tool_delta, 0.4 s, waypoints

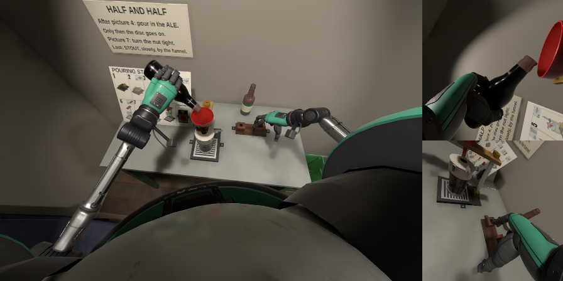R 255 551 354, 0 100 -1, -69 1 72, 96, tips 15 -11 123, 23 102 125, 7 104 125, -10 41 66, -22 39 59. L -136 333 406, -5 34 94, -68 68 -29, 48, tips 17 -16 124, 21 -79 126, 4 -80 125, -13 -81 121, -27 -89 109. Base. Head -14 60. Camera 704, 0 87 49, 100 0 0

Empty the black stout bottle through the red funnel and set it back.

R500500500t500500500i500502499m500500500r500500500l500500500 L510523515493519476485t501464489i500523495m500513497r500505499l500501500 B500500500 E500499
